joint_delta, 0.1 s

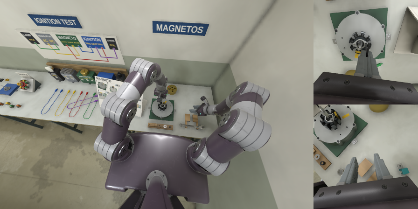R joints 30 27 60 82 85 38 20, 428 -242 934, 39 48 -79, 77 -64 -1, 40. L joints -21 41 27 80 1 32 5, 469 28 964, 0 0 -100, 27 96 -1, 3. Torso joints 829. Base. Camera 9 6 1688, 49 6 -87, 11 -99 0

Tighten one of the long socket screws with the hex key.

L501498501502500497794497 B500500500
